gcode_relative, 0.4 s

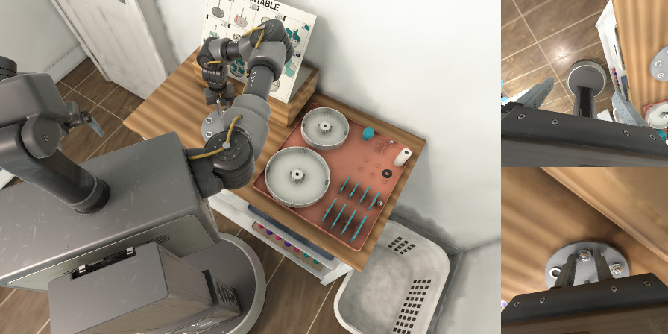R 525 -335 33, 0 0 -100, -16 -99 0, 32. L 372 110 312, 0 0 -100, 0 -100 0, 110. Base. Camera -242 -226 1003, 44 -11 -89, -35 -93 -6

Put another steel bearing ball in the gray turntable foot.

T1 G91 G1 X-12.3 Y-33.2 Z47.2 A0.0 B0.0 C2.3 S32.4
